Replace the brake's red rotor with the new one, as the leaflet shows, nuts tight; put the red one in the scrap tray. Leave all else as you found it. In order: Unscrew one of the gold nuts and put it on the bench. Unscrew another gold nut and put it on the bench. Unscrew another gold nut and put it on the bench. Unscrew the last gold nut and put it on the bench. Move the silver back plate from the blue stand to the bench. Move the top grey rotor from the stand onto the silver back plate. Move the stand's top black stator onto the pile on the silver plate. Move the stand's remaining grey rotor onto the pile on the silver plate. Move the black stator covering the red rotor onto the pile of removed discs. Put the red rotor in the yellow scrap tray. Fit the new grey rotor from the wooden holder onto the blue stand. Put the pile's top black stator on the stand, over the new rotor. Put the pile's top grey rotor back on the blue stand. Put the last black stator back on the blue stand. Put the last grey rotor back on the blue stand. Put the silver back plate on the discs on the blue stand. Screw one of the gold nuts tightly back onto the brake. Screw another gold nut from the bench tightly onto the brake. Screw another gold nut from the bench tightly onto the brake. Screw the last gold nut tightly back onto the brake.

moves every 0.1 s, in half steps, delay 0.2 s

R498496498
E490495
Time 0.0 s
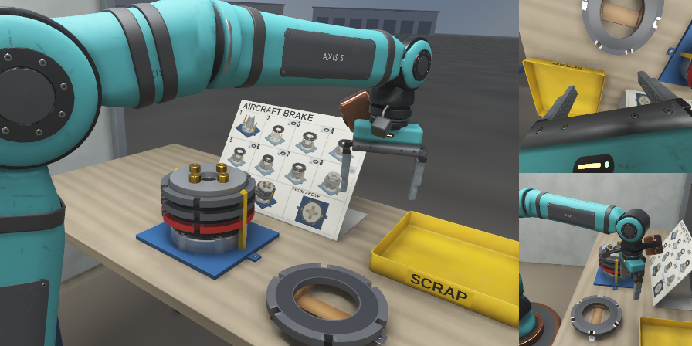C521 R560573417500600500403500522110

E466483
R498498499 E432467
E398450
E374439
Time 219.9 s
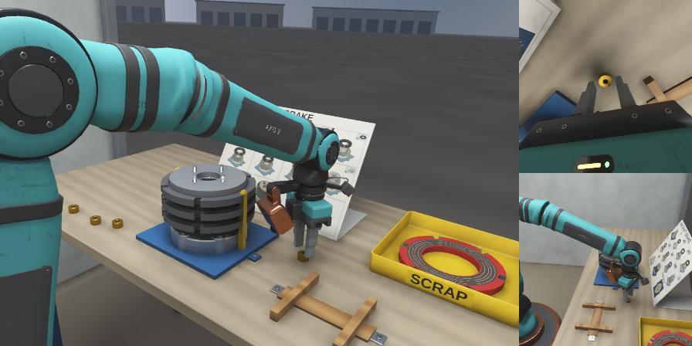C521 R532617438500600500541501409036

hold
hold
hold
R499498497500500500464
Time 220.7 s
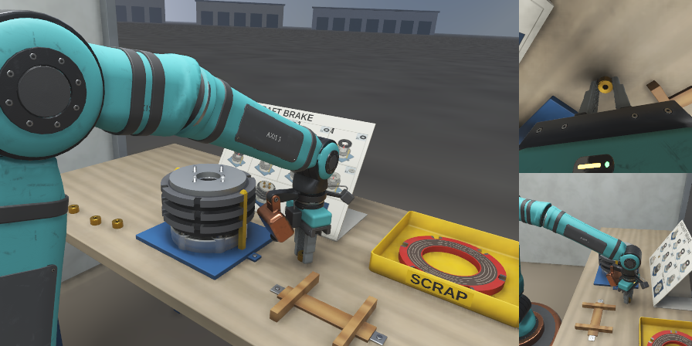C521 R532621438499600500541501409025

R498482499
R498464499
R496442498500496500500
R494418499500490500500
R488394501501484498500
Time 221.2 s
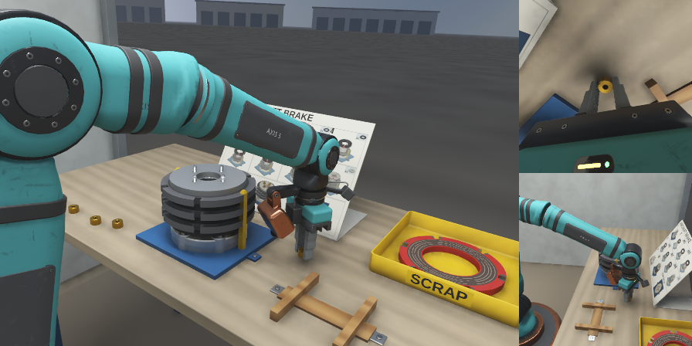C521 R532618438499600500541501409025

R478378505500480500500
R467372508500476500500
R452378512500474500500
R436386518500472500500
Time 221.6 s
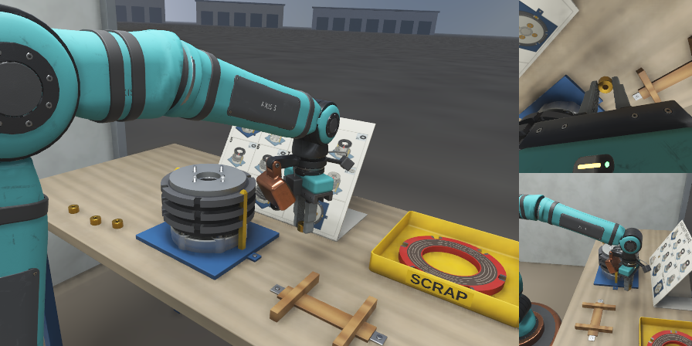C521 R530600438500600500550501413025

R418402523500472500500
R401418528500472500500
R390438530500472500500
R382456533500474500500
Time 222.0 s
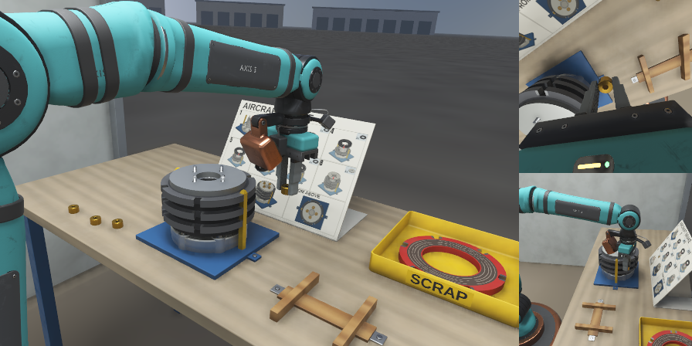C521 R519582442500600500563500423025

R378472534500476500500
R378488533501478501500
R397502527501482501500
R426514519501486502500
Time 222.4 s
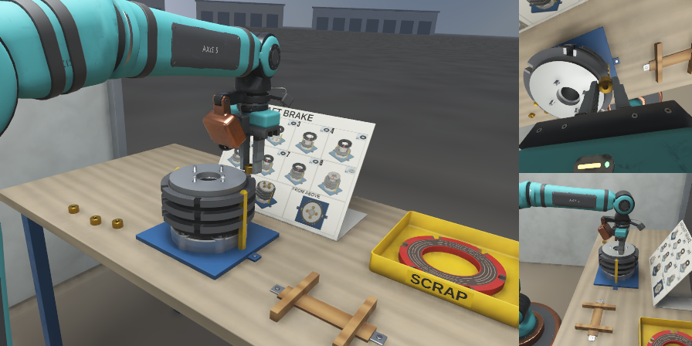C521 R499574448501600500574499433025

R459516510501490502500
R482512504
hold
hold
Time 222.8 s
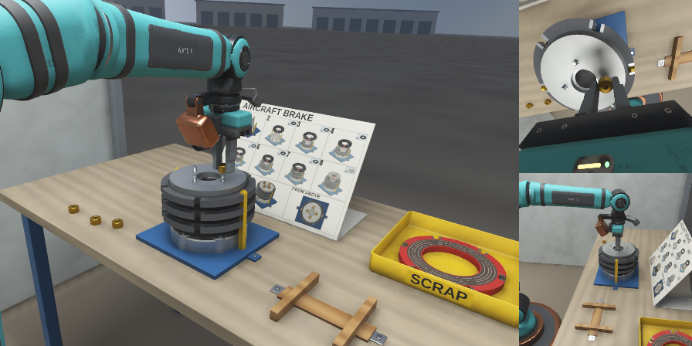C521 R486577451500600500580500440025

R499498498
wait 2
R500500497
R500504497
R500508497
R499510498
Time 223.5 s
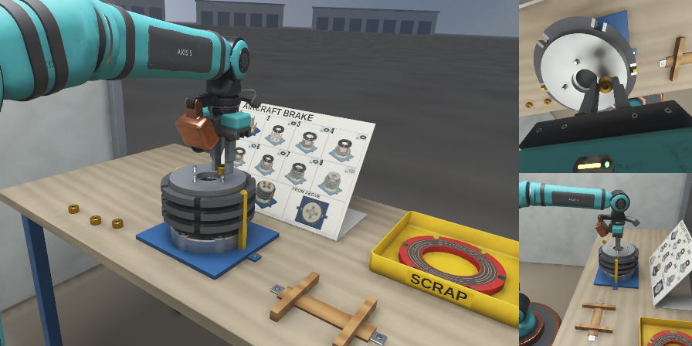C521 R486577451500600500580501440025

R499512498
R499512498
R499512498
R499510498
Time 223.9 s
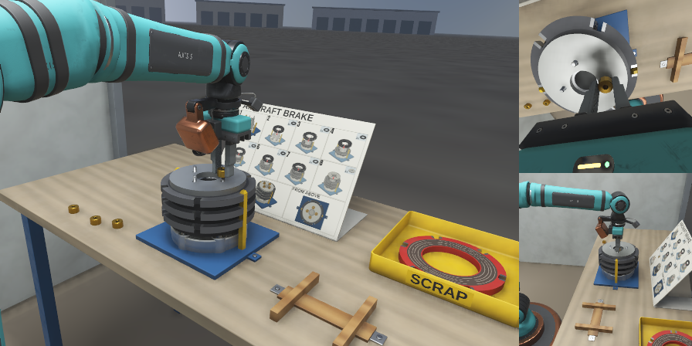C521 R486579451500600501580501440025

hold
R499502498500524500500
R499502498500568500500
R499502498500608500500
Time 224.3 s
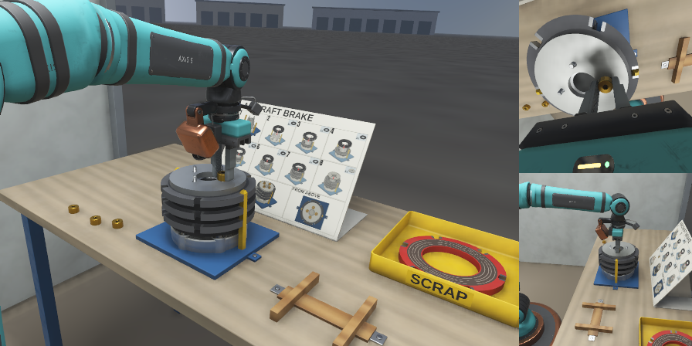C521 R486581451500600500580500440025

R499502499500628500500
R498502499500634500500
R498502499500634500500
R498502498500636500500
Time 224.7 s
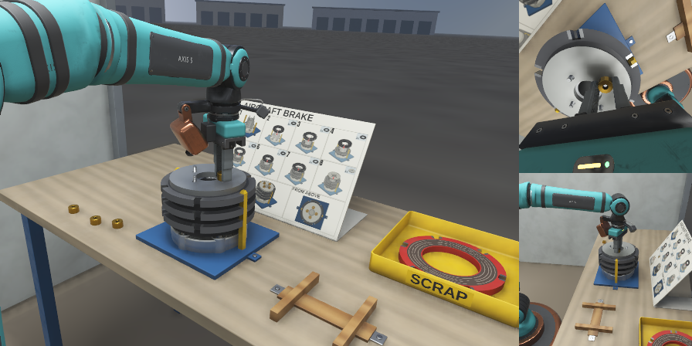C521 R486581451500600500541500409025

R498502498500636500500
R500502498500636500500
R499502498500636500500
R499502498500636500500
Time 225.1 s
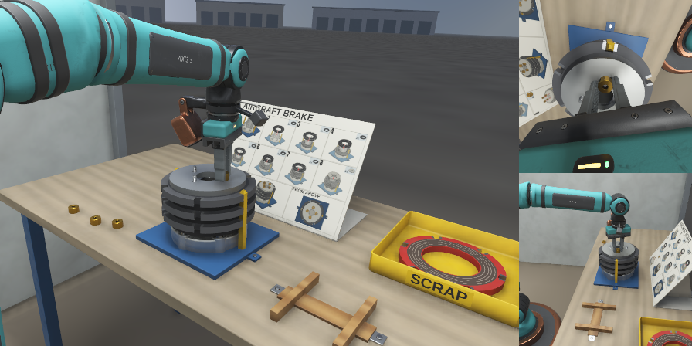C521 R486581451500600500462500407025

R499502499500636500500
R498502499500634500500
R499502497500634500500
R498502498500636500500
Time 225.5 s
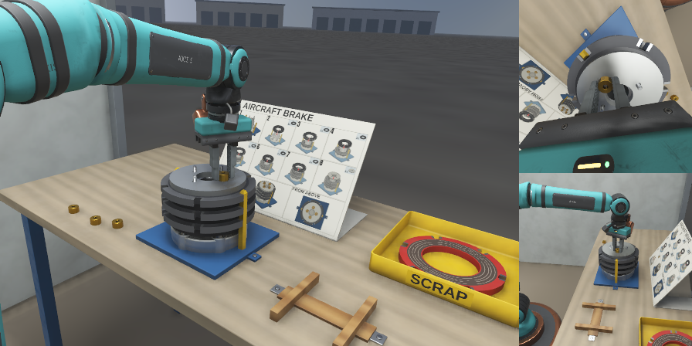C521 R486581451500600500407500463025

R498502498500636500500
R498502498500636500500
R499502498500636500500
R499502498500636500500
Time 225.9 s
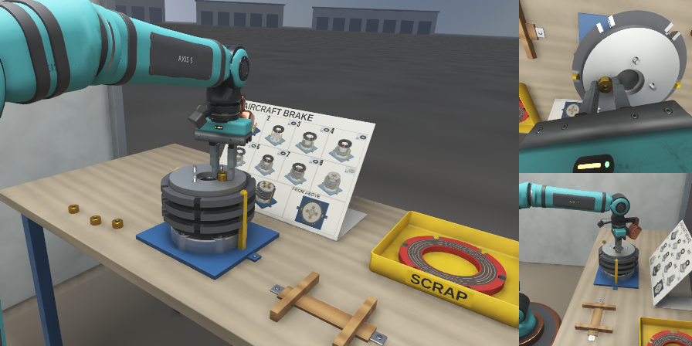C521 R487581451500600500409500542025

R499502499500636500500
R498502499500636500500
R498502499500636500500
R498502498500634500500
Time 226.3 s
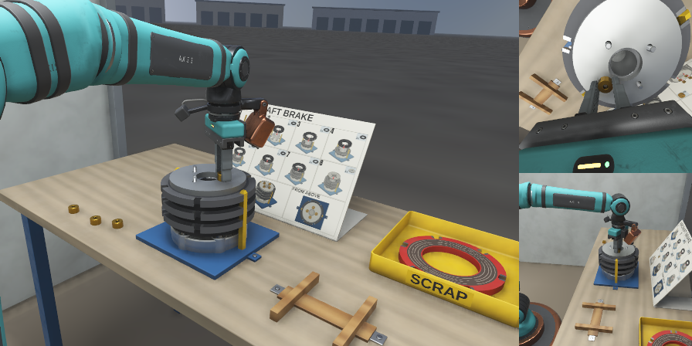C521 R487581451500600500468500595025

R498502498500634500500
R498502499500618500500
R497502499500578500500
hold
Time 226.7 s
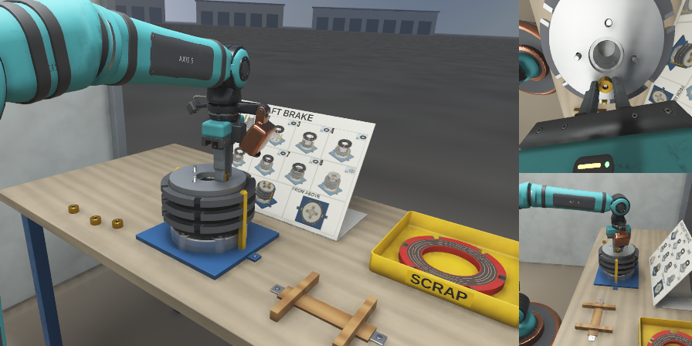C521 R487581451500600500545500589025

R499502499500510500500
hold
hold
R499502499500456500510
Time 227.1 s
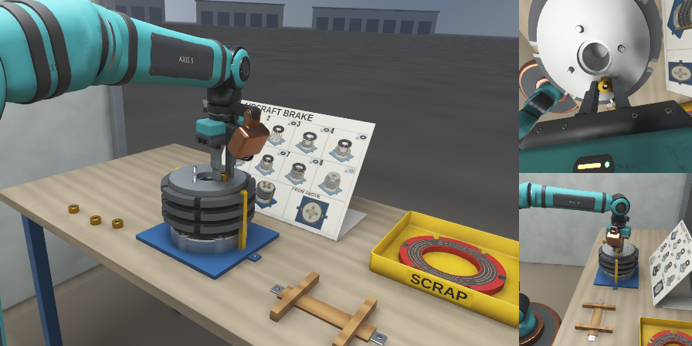C521 R487581451500600500573500569025

R499502499500410500506
R499500499500374500500
R499496498500366500500
R499496498502364499500
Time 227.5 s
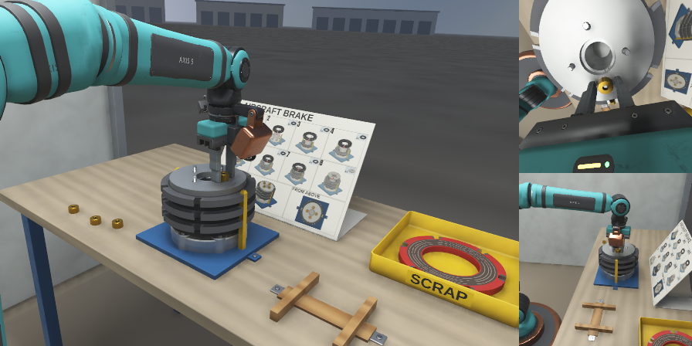C521 R487582451500600500557501582031

R498496498502364500500
R498496498502364500500
R498496498500364500500
R500498500500364500500
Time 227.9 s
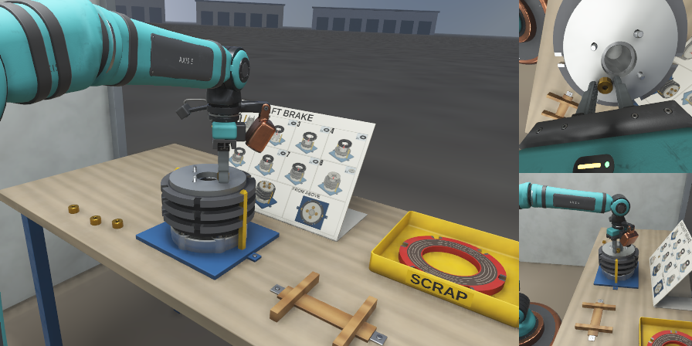C521 R487582451500600500479500598031

R498498499500364500500
R499498499500364500500
R499496498500364500500
R499496498500366500500
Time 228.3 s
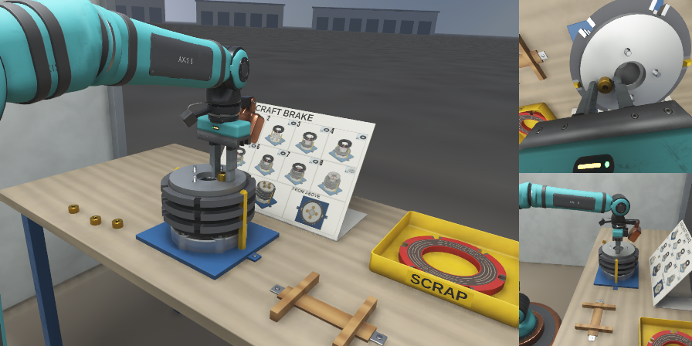C521 R486582451500600500420500560031

R500496498500366500500
R498498498500364500500
R499498498500364500500
R498498499499364502500
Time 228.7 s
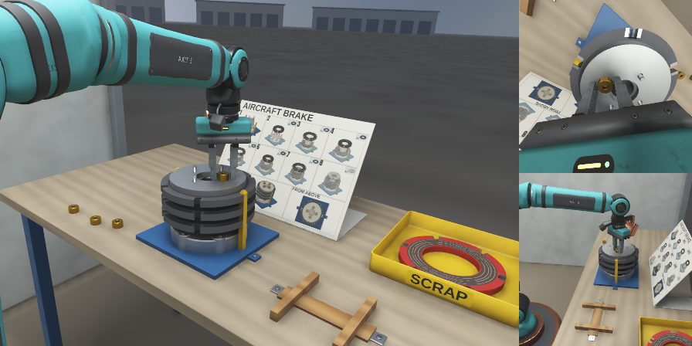C521 R486581451501600500404500473031

R500496497499364502500
R499496498500364500500
R499498498500364500500
R499498498500366500500
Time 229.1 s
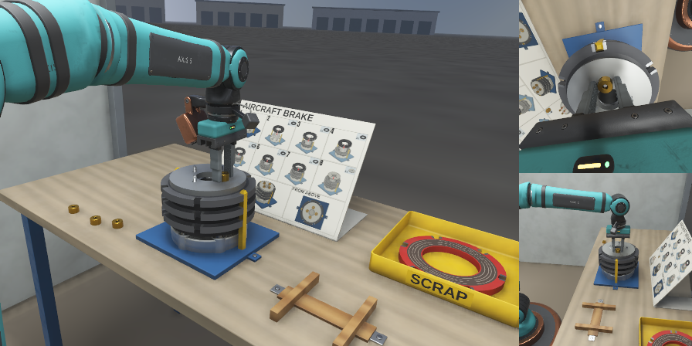C521 R486581451500600500454500411031

R500498498500366500500
R500496498500370500500
R499496497500404500500
R498498499500454500469
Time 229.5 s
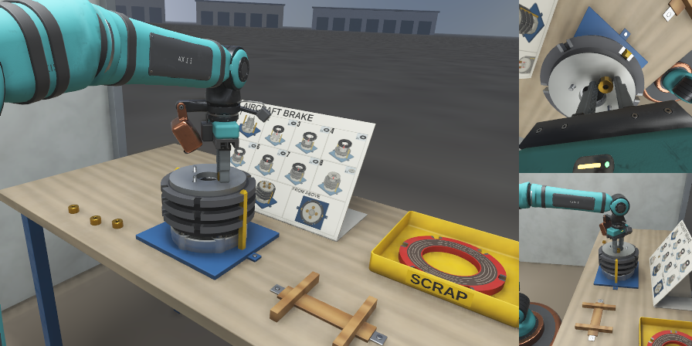C521 R486581451500600500532500405031

R498498499500526500500
R499498499500584500500
R498498499500620500500
R498498499500632500500
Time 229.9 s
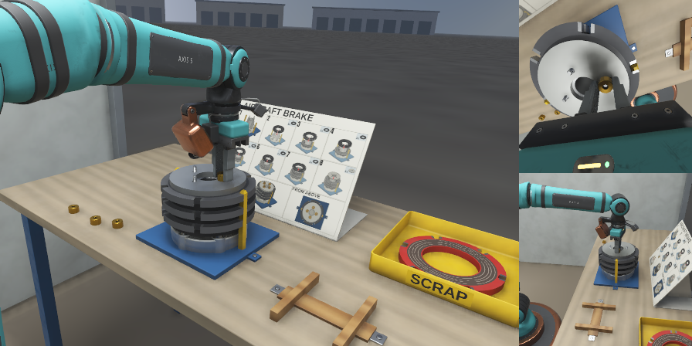C521 R486581451500600500564500423025

R498498499500636500500
R498498500500636500500
R498498498500636500500
R499498498500636500500
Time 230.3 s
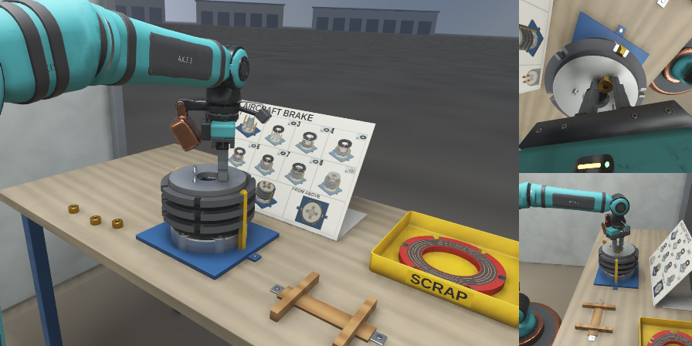C521 R486581451500600500495500400025

R499498498500636500500
R499498498500636500500
R498498499500636500500
R498498499500636500500
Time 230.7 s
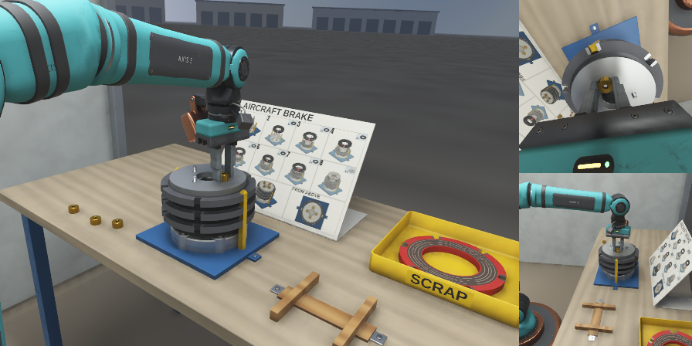C521 R486581451500600500424500435025

R498498499500636500500
R498498498500634500500
R498498498500634500500
R497498499500636500500
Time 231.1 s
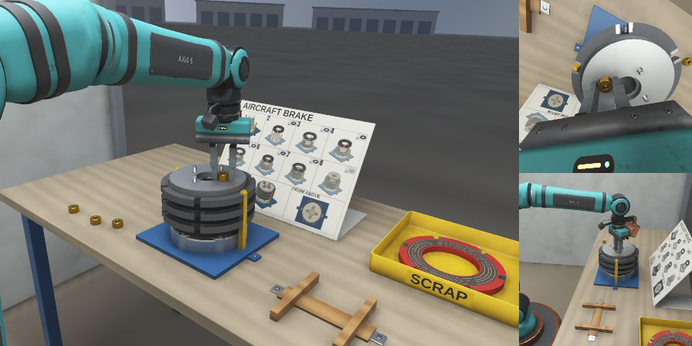C521 R487581451500600500401500511025

R497498499500636500500
R499498498500636500500
R498498499500636500500
R498498499500636500500
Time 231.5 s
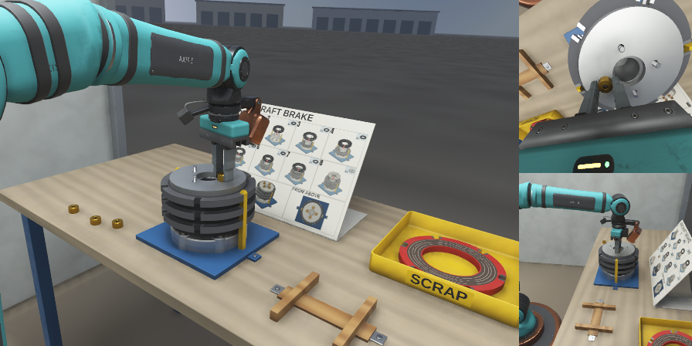C521 R487581451500600500440500580025

R498498500500636500500
R498498498500636500500
R498498498500632500500
R497498499500598500500
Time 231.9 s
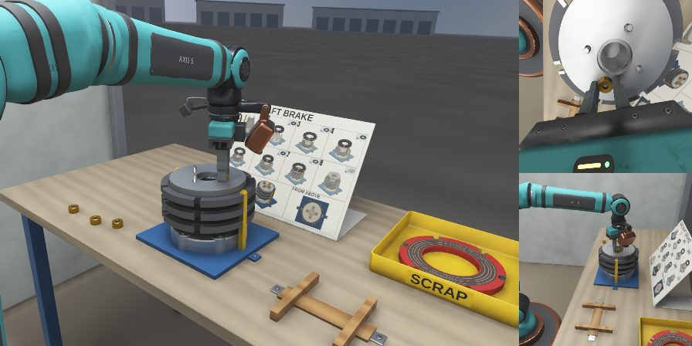C521 R487581451500600500517500599025

R497498499500552500510
R497498500500482500506
R499498499500422500500
R499498499500382500500
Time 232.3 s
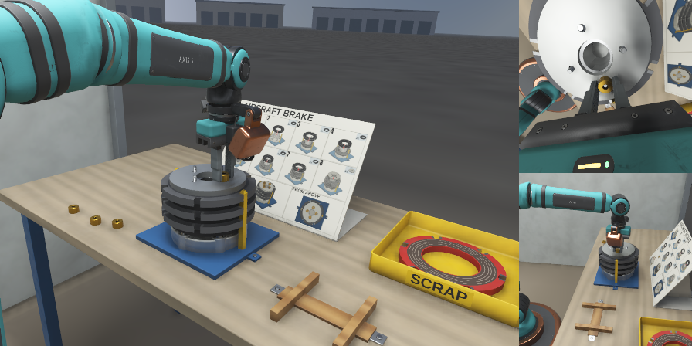C521 R487581451500600500572500570029

R500498497500368500500
R499498498500364500500
R500498498500364500500
R498498498502364500500
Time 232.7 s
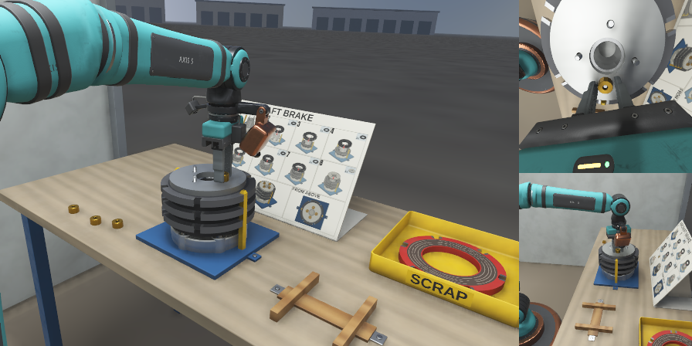C521 R486582451500600500524501597031

R498498498502364500500
R499498497502364501500
R499496497500364500500
R499498499500364500500
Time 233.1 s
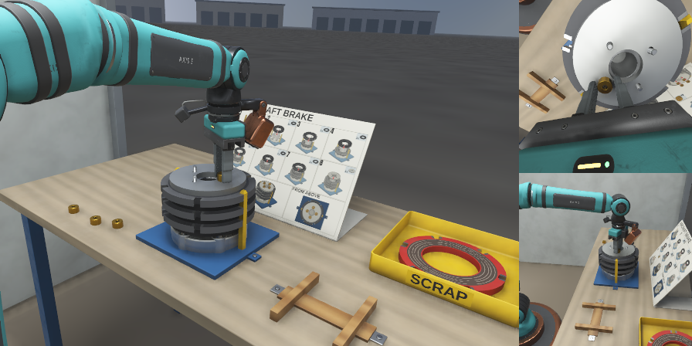C521 R486582451500600500445500584031

R499496498502364499500
R499498498502366499500
R500498498500366500500
R500498498500366500500
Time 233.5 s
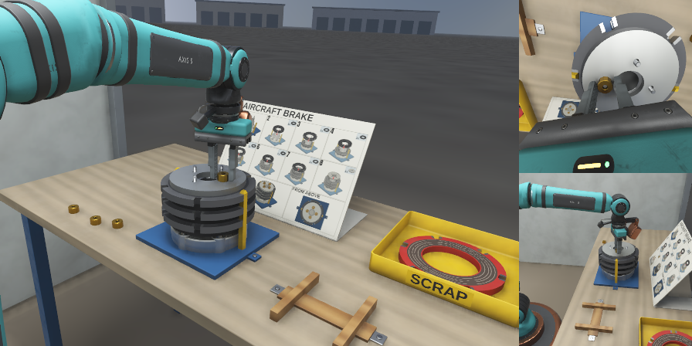C521 R486582451500600500402500517031

R498498500500364500500
R498496499500364500500
R498498499500364500500
R499498499499364501500
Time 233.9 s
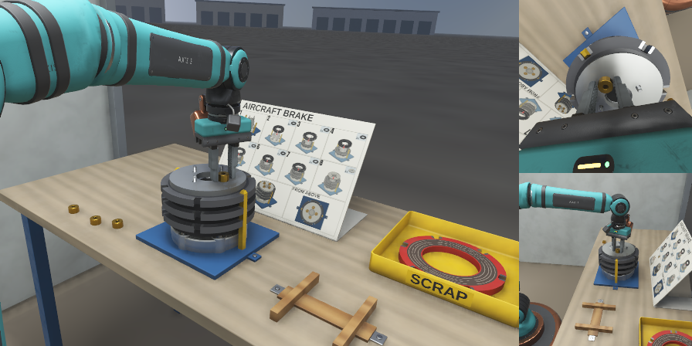C521 R486582451500600500420500441031

R499498498498364501500
R499498498500364500500
R500498498500364500500
R500498498500366500500
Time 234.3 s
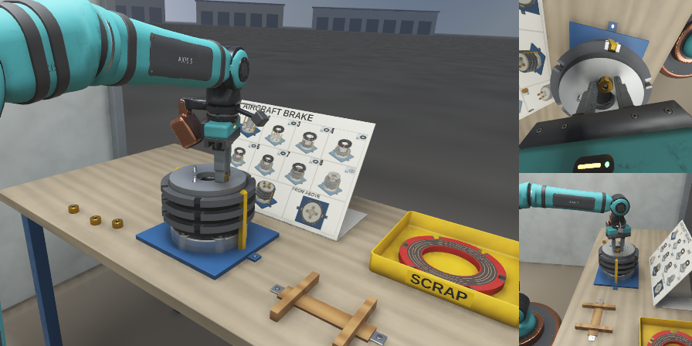C521 R486582451500600500488500401031

R499498498500398500500
R498498499500442500500
hold
hold
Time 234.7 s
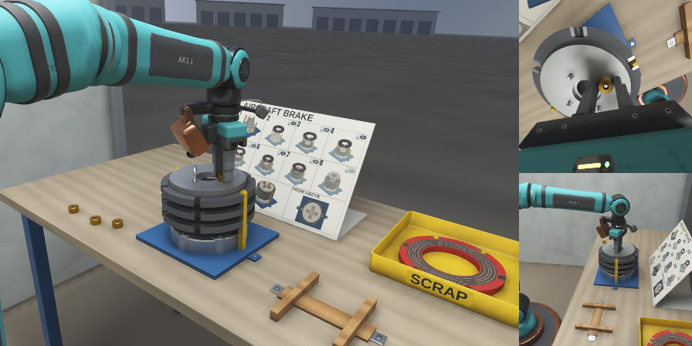C521 R486582451500600500562500421031

hold
R500496497500546500469
R500496497500590500500
R498498499500626500500
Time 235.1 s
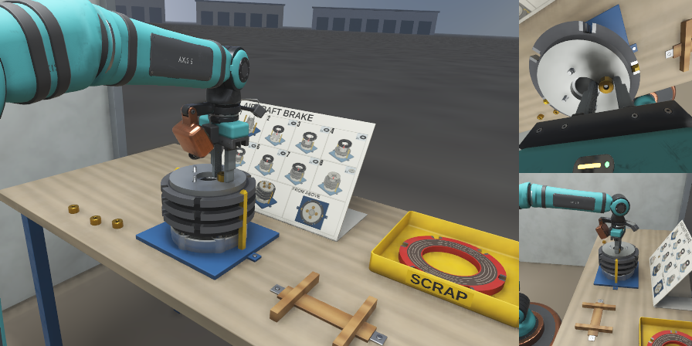C521 R486582452500600500568500427031

R498498499500634500500
R498498499500636500500
R498498500500636500500
R498498498500636500500
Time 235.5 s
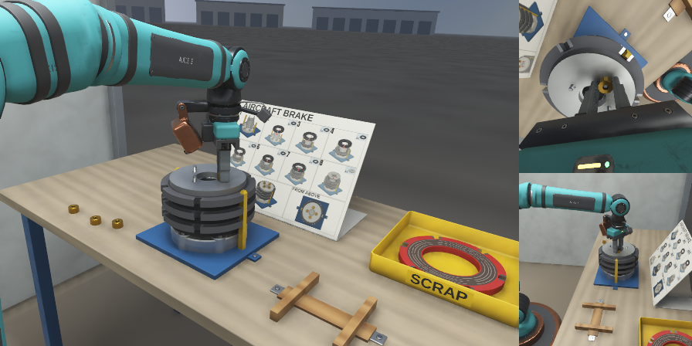C521 R486582451500600500514500401025

R498498499500636500500
R497498499500636500500
R499498498500636500500
R498496499500636500500
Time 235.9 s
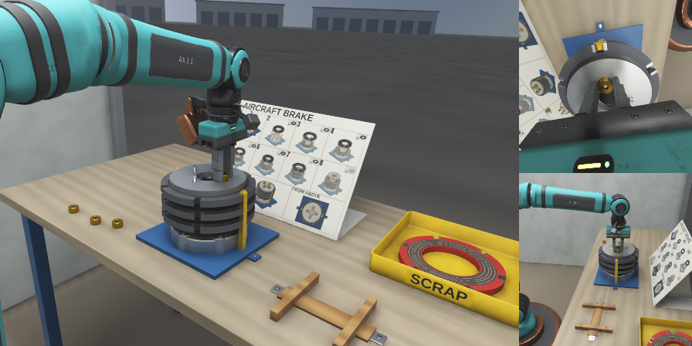C521 R486582451500600500437500422025

R498498499500636500500
R498498499500636500500
R498498500500636500500
R498498498500634500500
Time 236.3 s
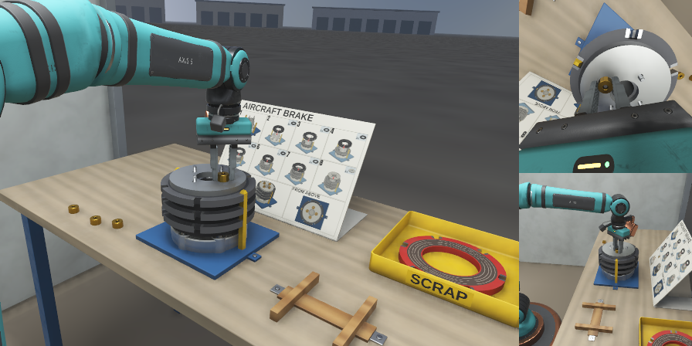C521 R487582451500600500400500493025

R497498499500634500500
R497498499500636500500
R499498499500636500500
R498498499500636500500
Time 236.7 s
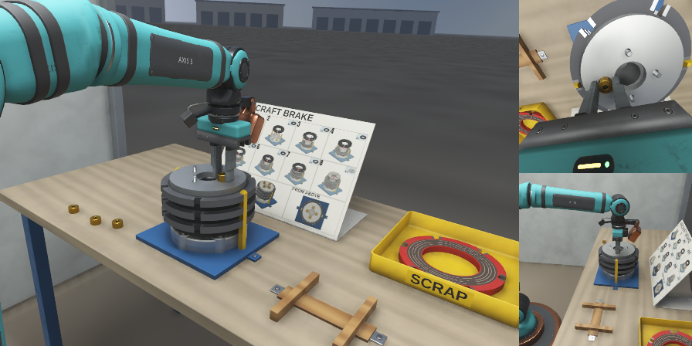C521 R487582451500600500426500567025

R498498499500636500500
R498498500500636500500
R498498498500636500500
R498498498500630500500
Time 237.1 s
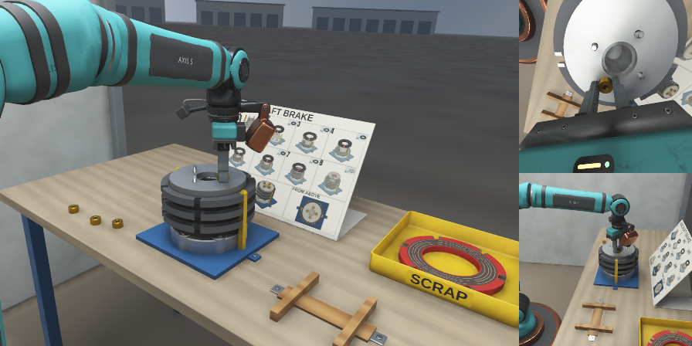C521 R487582451500600500499500600025

R497498499500594500500
R497498499500546500510
R499496499500476500506
R499496499500418500500
